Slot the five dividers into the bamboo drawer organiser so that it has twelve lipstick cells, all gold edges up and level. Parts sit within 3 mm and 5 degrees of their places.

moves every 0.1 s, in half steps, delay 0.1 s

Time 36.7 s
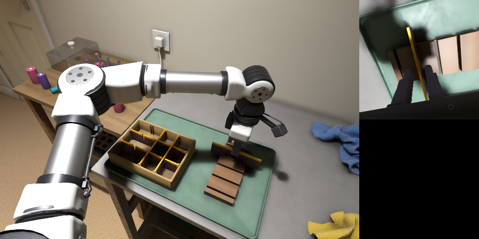C544 R542630349499600500456499410022e452570342

R500532500500500500478
R500518500
R500508500
hold
hold
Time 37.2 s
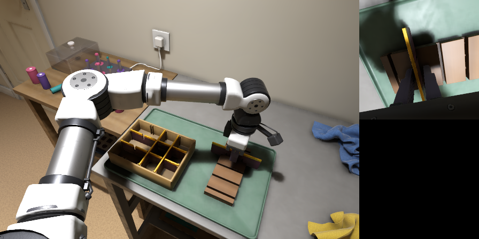C544 R542636349500600500456500410004e452572343

hold
hold
hold
R500472500
R498444500500498500500
R492426501500488498500
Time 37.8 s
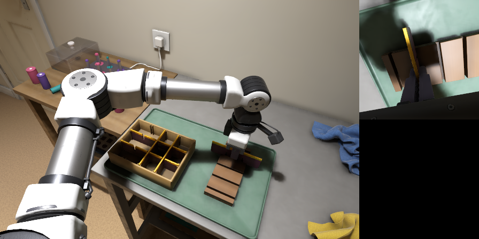C544 R542630349500600500456500410003e452569342

R482432503500476500500
R466444506500468500500
R451458507500464500500
R441472508500462500500
R437480510498460500500
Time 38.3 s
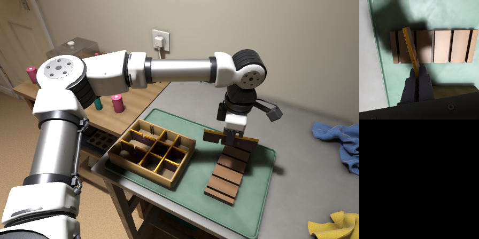C544 R533617351500600500482500402003e443562339

R435486509498460500500
R435488509500462500500
R435492507500462502500
R435494509500462502500
R433496511500462500500e444498476
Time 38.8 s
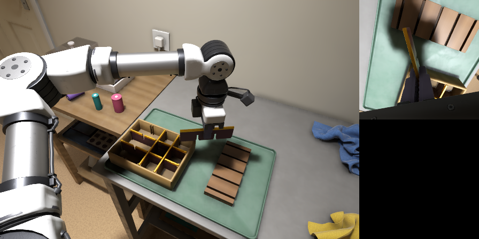C544 R516614353500600500517500401003e428558334

R433498509500462500500
R433500509498462500500
R433500509498462500500
R433502509500462500500
R433502509500462502500
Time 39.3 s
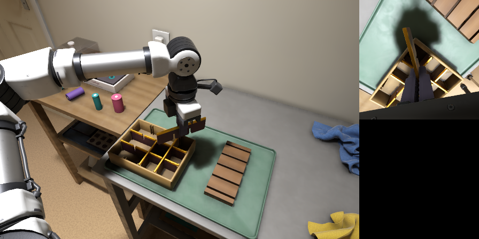C544 R499614355501600500549500413003e413558326

R435504509500462502500
R435506509500462500500
R435508509500462500500
R433508509500462500500
R433510509500462500500
